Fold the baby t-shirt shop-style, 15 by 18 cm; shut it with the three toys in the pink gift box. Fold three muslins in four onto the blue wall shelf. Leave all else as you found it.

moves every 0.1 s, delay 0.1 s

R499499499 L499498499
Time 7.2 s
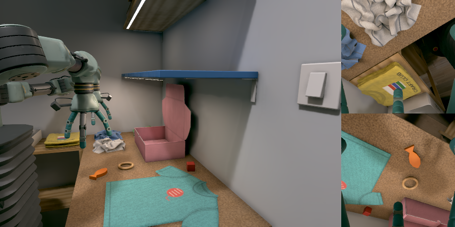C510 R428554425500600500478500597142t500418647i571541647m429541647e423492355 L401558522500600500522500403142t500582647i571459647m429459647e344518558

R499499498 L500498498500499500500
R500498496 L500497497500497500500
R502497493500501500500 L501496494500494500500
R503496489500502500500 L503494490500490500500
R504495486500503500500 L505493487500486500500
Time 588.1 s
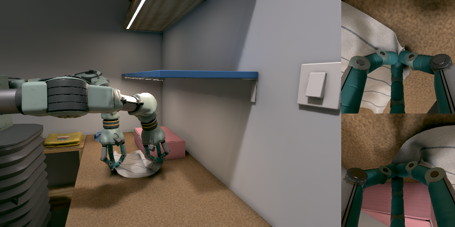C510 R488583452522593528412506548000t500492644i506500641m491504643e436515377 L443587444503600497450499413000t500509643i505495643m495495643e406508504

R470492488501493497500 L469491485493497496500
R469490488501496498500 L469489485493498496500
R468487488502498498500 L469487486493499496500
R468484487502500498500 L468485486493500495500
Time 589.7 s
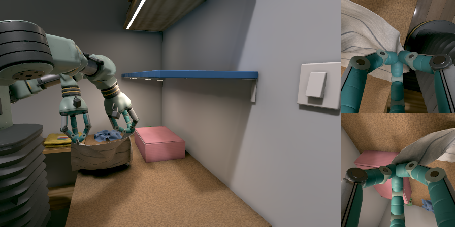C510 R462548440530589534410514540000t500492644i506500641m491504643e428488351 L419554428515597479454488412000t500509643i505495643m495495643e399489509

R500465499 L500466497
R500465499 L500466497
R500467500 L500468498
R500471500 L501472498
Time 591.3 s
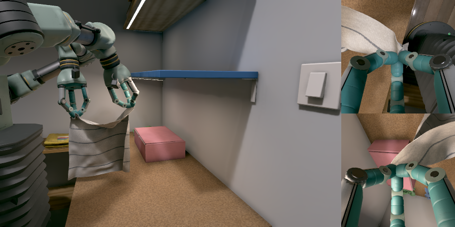C510 R463527439530589535410515540000t500492644i506500641m491504643e424479352 L420534426515597479454488412000t500509643i505495643m495495643e395479506

hold
hold
hold
hold
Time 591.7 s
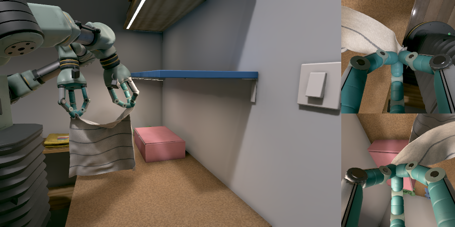C510 R463527439530589535410515540000t500492644i506500641m491504643e424479352 L420534426515597479454488412000t500509643i505495643m495495643e395479506

hold
hold
hold
hold
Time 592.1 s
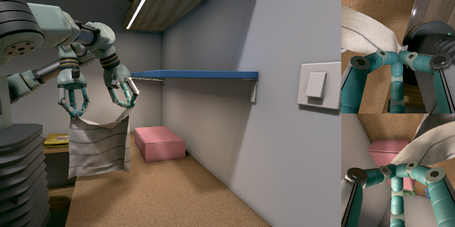C510 R463527439530589535410515540000t500492644i506500641m491504643e424479352 L420534426515597479454488412000t500509643i505495643m495495643e395479506

hold
hold
hold
hold
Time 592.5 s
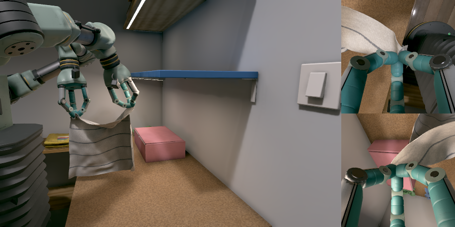C510 R463527439530589535410515540000t500492644i506500641m491504643e424479352 L420534426515597479454488412000t500509643i505495643m495495643e395479506

hold
hold
hold
hold
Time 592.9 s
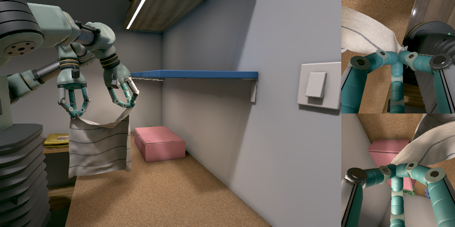C510 R463527439530589535410515540000t500492644i506500641m491504643e424479352 L420534426515597479454488412000t500509643i505495643m495495643e395479506

hold
hold
hold
hold
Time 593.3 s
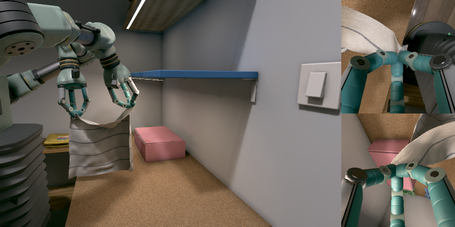C510 R463527439530589535410515540000t500492644i506500641m491504643e424479352 L420534426515597479454488412000t500509643i505495643m495495643e395479506

hold
hold
hold
hold
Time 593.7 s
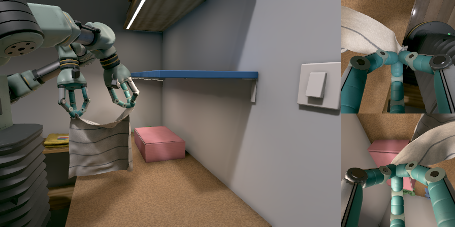C510 R463527439530589535410515540000t500492644i506500641m491504643e424479352 L420534426515597479454488412000t500509643i505495643m495495643e395479506

hold
hold
R501498501500500498500 L496499499
R504498502501500496500 L493499498
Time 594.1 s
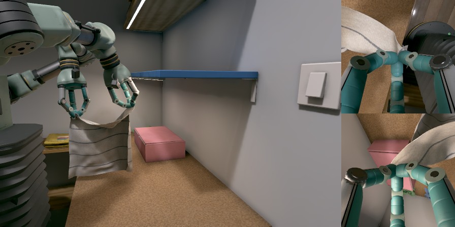C510 R463527439530589535410515540000t500492644i506500641m491504643e424479352 L420534426515597479454488412000t500509643i505495643m495495643e395479506

R506499503501500495500 L490499497
R506499503501501495500 L490499498499500501500
R506499503501501495500 L490500498
R505499503502501495500 L491500498
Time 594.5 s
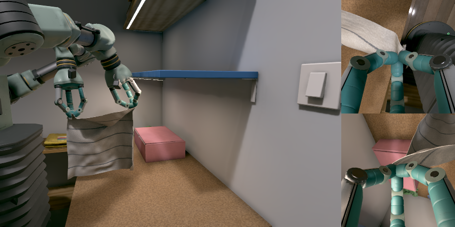C510 R465527440535587535411519541000t500492644i506500641m491504643e424480352 L417534425515597479454488412000t500509643i505495643m495495643e395478506

R503499502
hold
hold
hold
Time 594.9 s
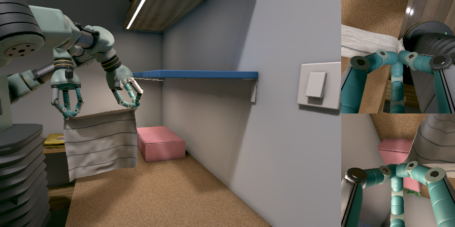C510 R467527441539585536412522542000t500492644i506500641m491504643e424480352 L415534424514597478454487412000t500509643i505495643m495495643e395478506

hold
L498499501
R499499501
hold
